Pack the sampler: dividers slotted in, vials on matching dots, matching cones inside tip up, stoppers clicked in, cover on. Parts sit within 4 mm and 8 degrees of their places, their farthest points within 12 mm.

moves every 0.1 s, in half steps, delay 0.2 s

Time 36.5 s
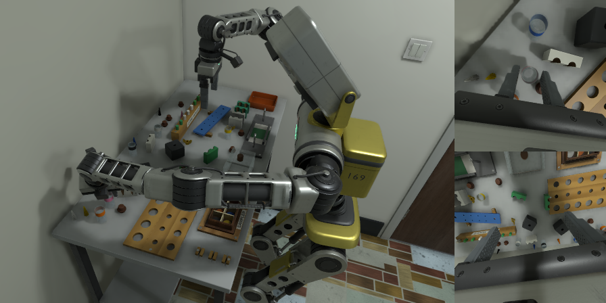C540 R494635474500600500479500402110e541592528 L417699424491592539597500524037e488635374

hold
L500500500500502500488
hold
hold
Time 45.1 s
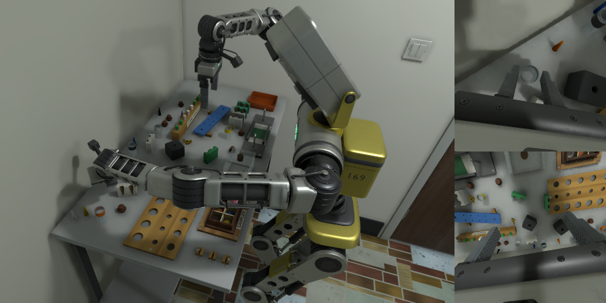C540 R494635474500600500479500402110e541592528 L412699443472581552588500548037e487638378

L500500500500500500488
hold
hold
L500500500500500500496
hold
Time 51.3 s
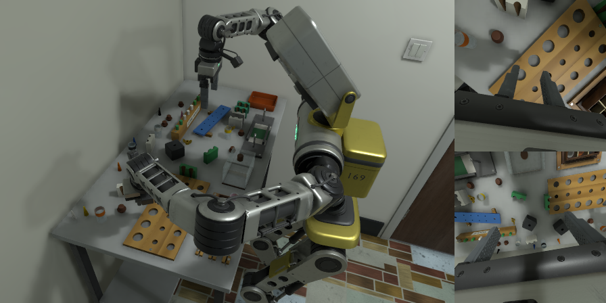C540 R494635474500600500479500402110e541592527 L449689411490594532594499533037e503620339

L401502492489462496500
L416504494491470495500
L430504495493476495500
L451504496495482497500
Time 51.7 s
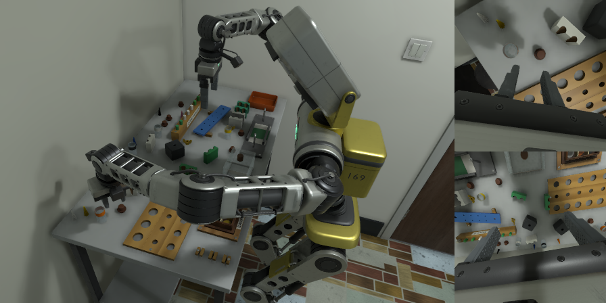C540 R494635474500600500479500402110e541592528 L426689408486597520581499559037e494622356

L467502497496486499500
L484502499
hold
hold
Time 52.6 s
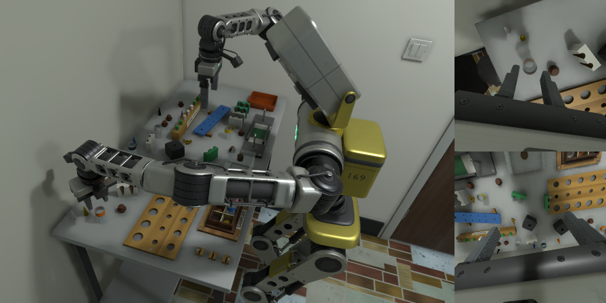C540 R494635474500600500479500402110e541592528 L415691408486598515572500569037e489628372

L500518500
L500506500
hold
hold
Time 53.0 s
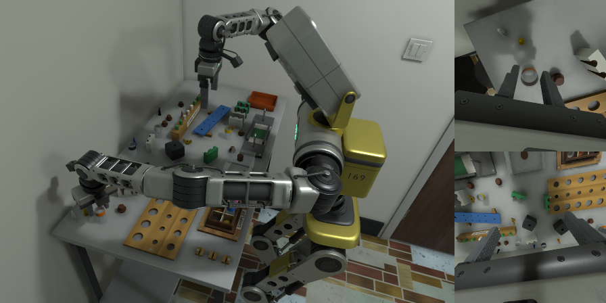C540 R494635474500600500479500402110e541592528 L414699409486598515572500569037e488633374

L500500500500500500488
hold
hold
L500500500500500500496
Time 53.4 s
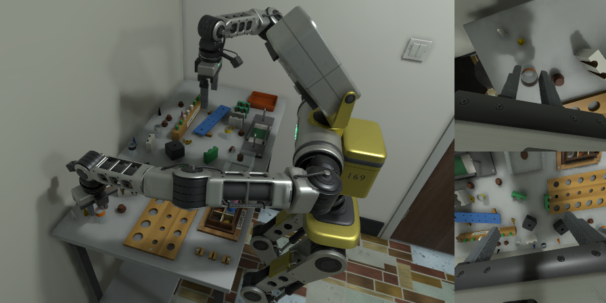C540 R494635474500600500479500402110e541592528 L414699409485598515572500569028e488633374

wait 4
L502474500
L508448501500502500500
L531434503500506500500
L558436505500508498500e523434443
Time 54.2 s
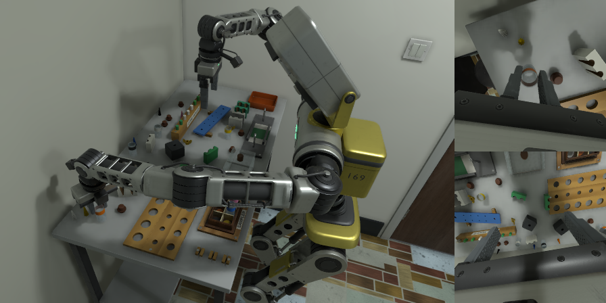C540 R493635474500600500479500402110e541592528 L414696409485598515572500569027e488632374

L581450509500508500500e530432434
L597466512500506500500
L609482512500508498500
L615492511500510498500
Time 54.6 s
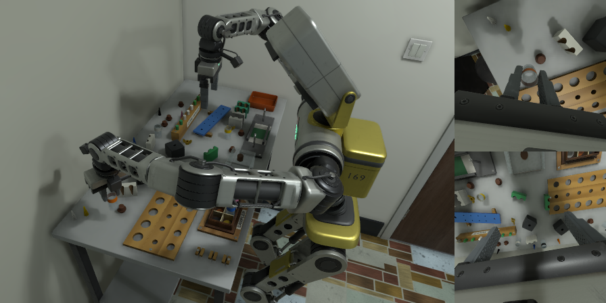C540 R494635474500600500479500402110e541592528 L428684411486598516576501565027e492619363

L620498513500510498500
L622500514502508498500
L620500515500508498500e527496457
L620500513500510498500e524498464
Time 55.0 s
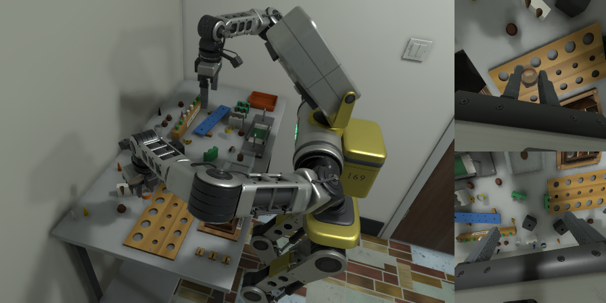C540 R494635474500600500479500402110e541592528 L453682414487598517580501560027e501611349

L620502513500510498500e522492474
L620502515500508498500e519486483
L614502514500508498500e513486494
L606502513500508500500e510484498
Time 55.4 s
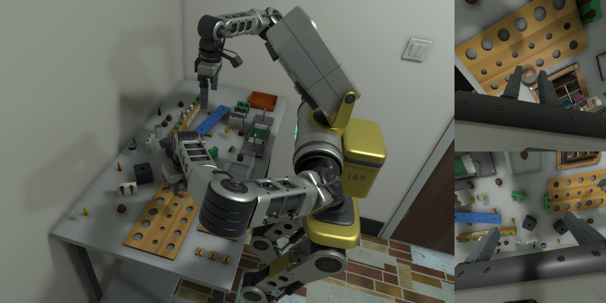C540 R494635474500600500479500402110e541592528 L480682417488598517584500554027e506609341

L589508510500508500500e503488506
L570516509500506498500e496492511
L544522507502504498500
L523526504
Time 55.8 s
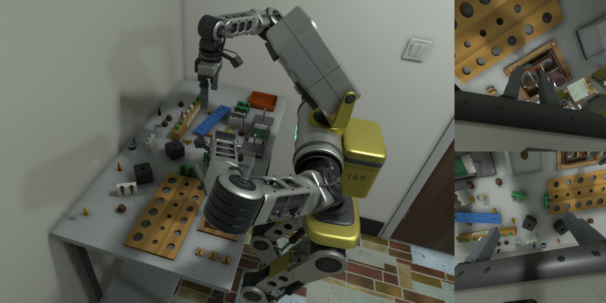C540 R494635474500600500479500402110e541592527 L501683419489598518587501550027e509606341

L508518501500502500500
hold
hold
L500510500
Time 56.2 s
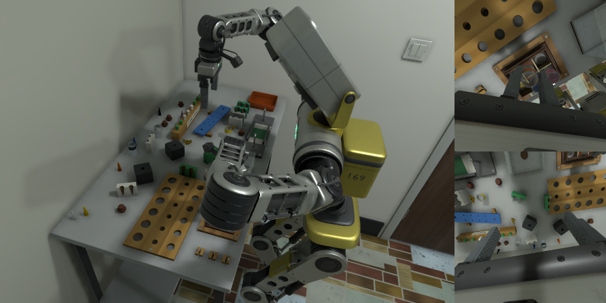C540 R494635474500600500479500402110e541592527 L505687420490598518588500548027e507607343

L500522500
L500528500
L500530500
L498528500
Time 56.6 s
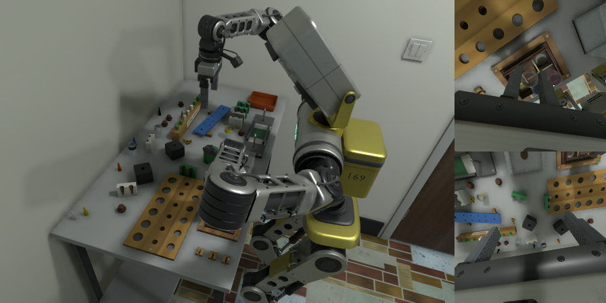C540 R494635474500600500479500402110e541592527 L505690420490598518588500548027e506608343

L500524500
L500514500
hold
hold
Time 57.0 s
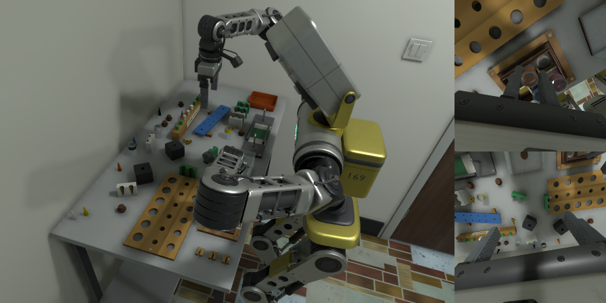C540 R494635474500600500479500402110e541592527 L505696420490598518588500548027e503611345

L500502500500500498510
hold
hold
hold
hold
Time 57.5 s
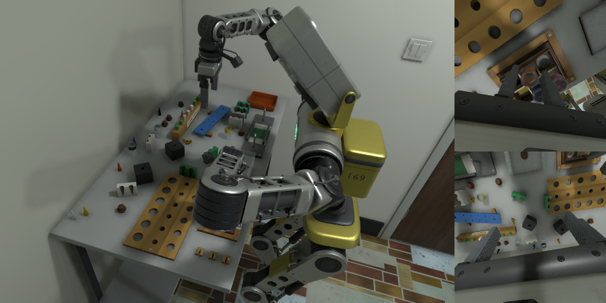C540 R494635474500600500479500402110e541592528 L505696420491598518588500548037e503611345

hold
R486510502499514496460 L495472495500494500500
R473522507499530492460 L488446486500488500500
R461532508496540490460 L466446463500478500500
R453538512494548489466 L441458439500468500500
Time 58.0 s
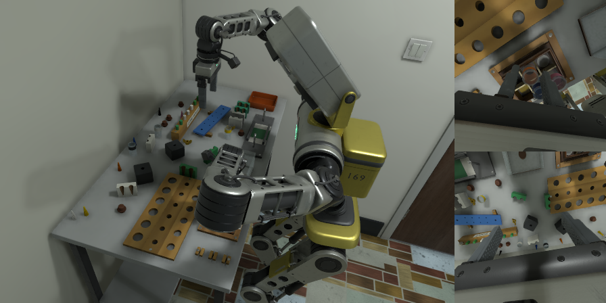C540 R492636474502600500472500404086e540592527 L504692419490598518586500550037e504610344

R445542513492554489500 L426466421500462500500e552544423
R443544513492558489500 L423470413498460500500
R443546513490560489500e472526488 L421470412498460500500
R441546514488560490500e476528492 L419470412498460500500
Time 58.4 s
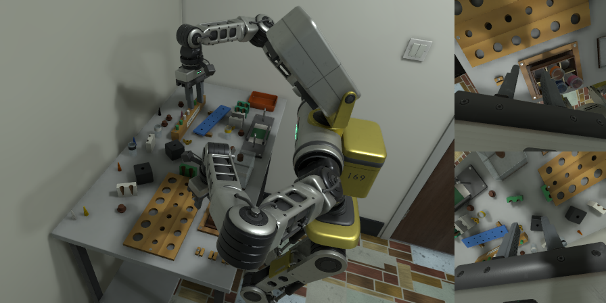C540 R481645477509599493438500421037e534597525 L492683405486598515572499570037e515614330

R441546514487560492500 L421470412500458500500e528530473
R441546514487560494500 L421470412498458500500e519530479
R441546514485558496500 L426474419498462500500e511512490
R441546514485558496500 L433476428498466502500
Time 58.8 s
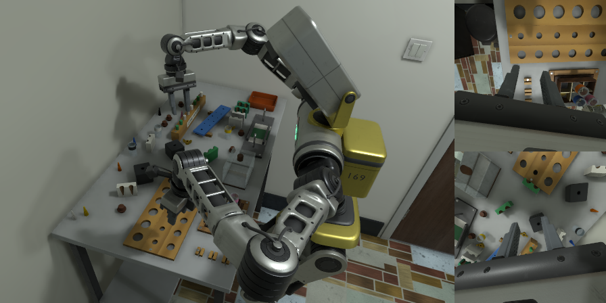C540 R468655480510597479410500457037e528604523 L475676386482598511547499588037e523621320

R441546514484560499500 L444478440498472502500
R441544514484560501500 L456484453498478500500
R444544515484560503500 L475492474498488500500
R444546515487560504500
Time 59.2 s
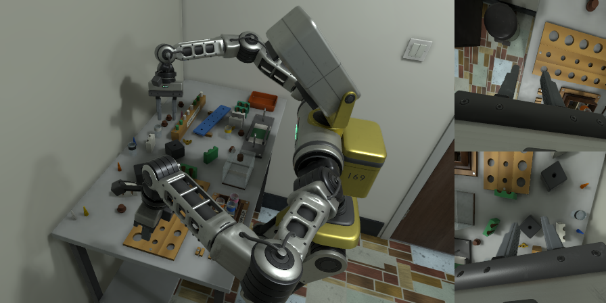C540 R456665483500594465400500500037e525612524 L461671371480598506525499597037e525623319

R441546514487560506500
R441544514485560507500
R441544514485560509500e499514504
R443544513487558510500
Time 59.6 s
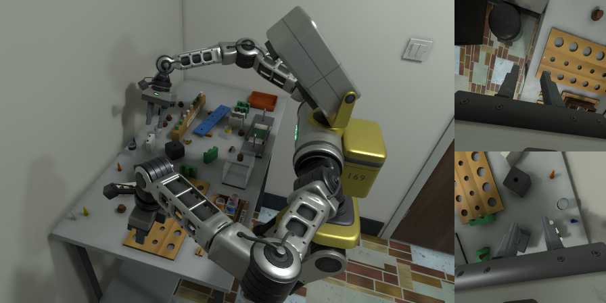C540 R443675486480589460410500544037e524618526 L459671369480598504522500598037e525622319

R447540511492554511500
R453536512493548509500
R463528508493540509500
R473522507495530507500e495508493
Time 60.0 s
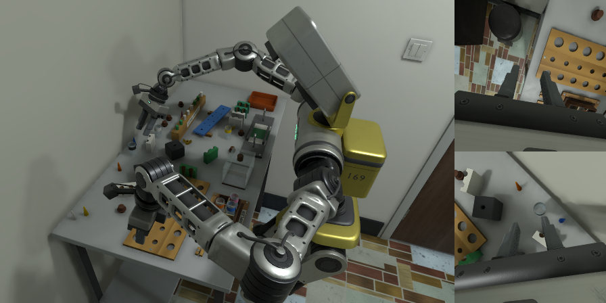C540 R431684489458584465437500577037e522621526 L459671369480598504522500598037e525622319

R484510503499516504500e498510498
R494504501e498504498
hold
hold
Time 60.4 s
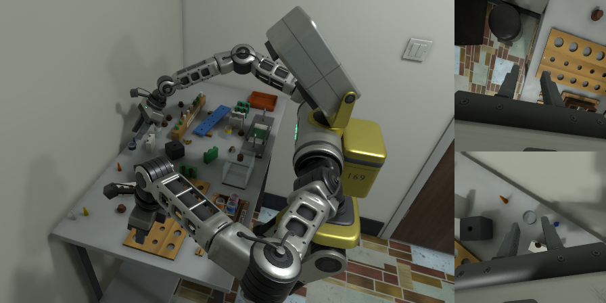C540 R426688490448581472452500588037e521623524 L459671369480598504522500598037e524622319

R484508486
R468520475
R470534477
R482540489
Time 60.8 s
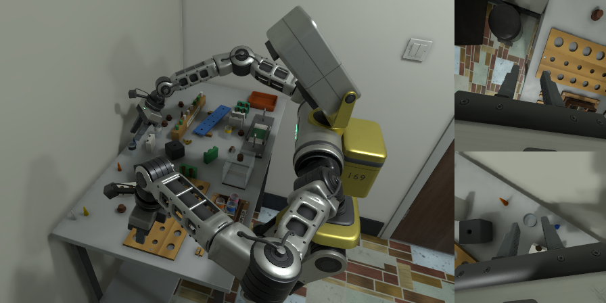C540 R424689488448581472452500588037e520624522 L459670369480598504522500598037e524622319

R493536497
R498526500
R500514500
hold
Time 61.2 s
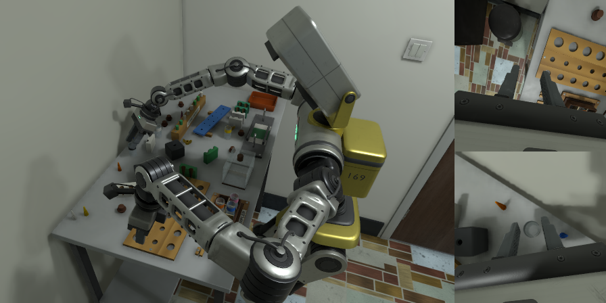C540 R420697486449581472452500588037e516632516 L459671369480598504522500598037e524622319

hold
R500500500500500500488
hold
hold
R500500500500500500496
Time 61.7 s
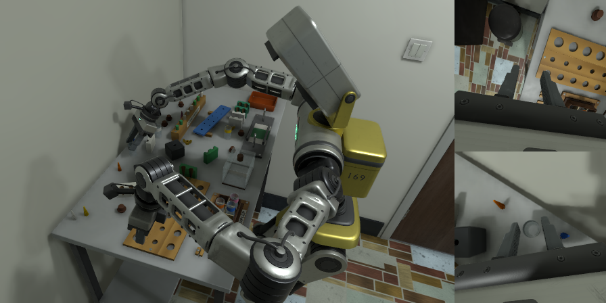C540 R420698486448581472452500588029e516633516 L459671369480598504522500598037e525622319

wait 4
R502474500
R505448495500498500500
R517430483500496500500
R535428468500494500500
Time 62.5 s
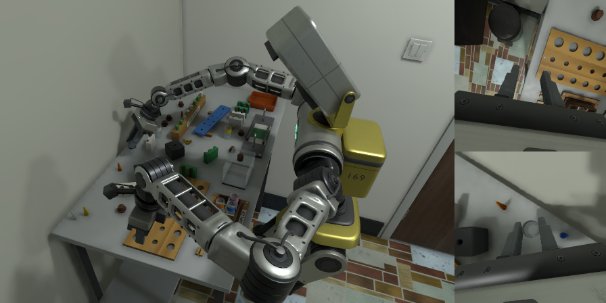C540 R420694486448581472452500588028e516632517 L459671369480598504522500598037e525622319

R554436448500494500500
R572450433500494498500
R583470424500492498500
R586484419500492500500e526442498
